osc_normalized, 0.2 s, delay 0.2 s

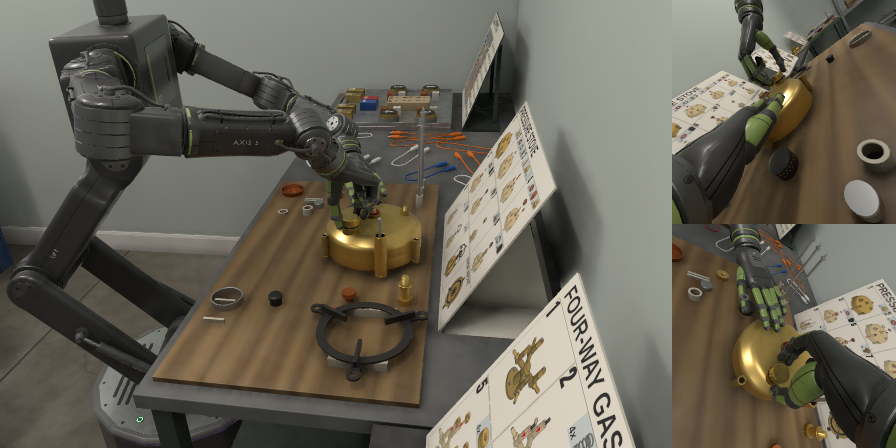R 501 -332 109, 0 0 -100, 70 72 0, 40, tips 15 19 124, 24 74 125, 6 74 125, -10 40 66, -21 39 59. L 512 -156 28, 9 -40 -91, -16 90 -41, 30, tips 55 -104 74, 27 -143 97, 4 -154 102, -18 -145 98, -40 -123 85. Base. Camera 492 -1297 601, -2 89 -46, 100 -1 -5

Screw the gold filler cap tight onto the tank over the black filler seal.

[0.002, 0.001, 0.000, -0.001, 0.002, 0.030, 0.18, 0.000, 0.000, 0.000, 0.000, 0.000, 0.000, 0.000, 0.000, 0.000, 0.000, 0.000, 0.000, 0.000, 0.000, 0.000, 0.000, 0.000, 0.000, 0.000, 0.000, 0.000, 0.69, 0.000, 0.000, 0.000, 0.000, 0.000, 0.000, 0.000, 0.000, 0.000, 0.001, 0.000, 0.011, 0.000, 0.000, 0.000, 0.000, 0.000, 0.000]
